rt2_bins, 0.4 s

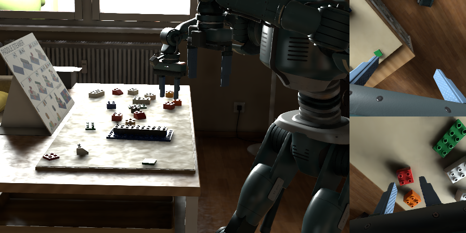R 122 -525 61, 1 0 -100, 42 -91 1, 45. L 444 57 254, 0 0 -100, 0 100 0, 110. Base. Camera 1360 1111 520, -59 -77 -25, -79 61 2

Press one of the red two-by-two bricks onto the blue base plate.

0 129 131 119 128 128 132 150 128 128 128 128 128 128 0 128 128 128
